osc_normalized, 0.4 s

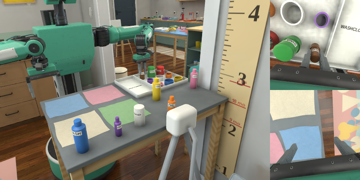R 450 -219 131, 0 0 -100, 0 -100 0, 110. L 343 397 59, 0 0 -100, 0 -100 0, 24. Base. Camera 1374 -317 489, -77 49 -41, 55 83 -5

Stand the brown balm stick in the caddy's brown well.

[0.000, 0.000, 0.000, 0.000, 0.000, 0.000, -1.00, -0.002, -0.001, -0.036, 0.000, 0.000, 0.000, 0.76, 0.000, 0.000, 0.000]
